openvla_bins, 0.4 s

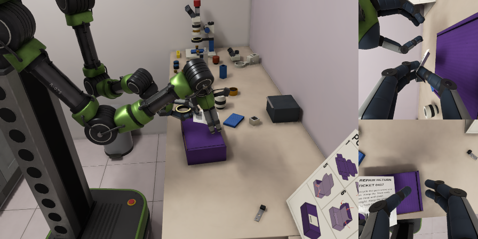R 123 23 1006, 32 84 45, 7 45 -89, 27, tips 0 -23 145, 12 22 147, -12 21 146. L 59 -29 1080, 97 24 -3, -18 81 56, 0, tips 0 6 145, 12 -5 146, -12 -5 146. Base. Camera 1482, -8 -84 -53

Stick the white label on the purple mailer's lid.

128 128 128 128 128 128 56 128 128 128 128 128 128 128 128 128 127 128 128 128 128 128 0 128 128 128 128 128 128 128 127 128 128 128 128
